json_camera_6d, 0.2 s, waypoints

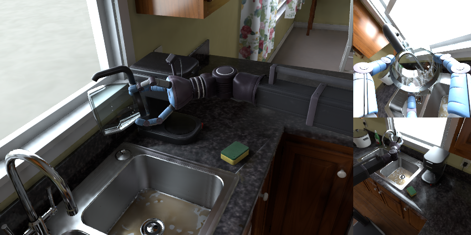R -106 -46 825, -97 21 -12, 0 51 86, 91, tips 0 -49 146, 48 31 147, -49 26 147. Camera 1705, -6 -84 -55
{"arm": {"position": [-0.106, -0.046, 0.825], "rotation": [-0.243, -0.836, 0.492, -0.002, 0.508, 0.861], "gripper": 0.091, "thumb": [0.000, -0.049, 0.146], "index": [0.048, 0.031, 0.147], "middle": [-0.049, 0.026, 0.147]}}

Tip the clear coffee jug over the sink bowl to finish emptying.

{"arm": {"position": [-0.087, -0.056, 0.841], "rotation": [-0.325, -0.818, 0.474, -0.044, 0.514, 0.857], "gripper": 0.077, "thumb": [0.000, -0.013, 0.135], "index": [-0.001, -0.001, 0.126], "middle": [0.002, -0.001, 0.126]}}
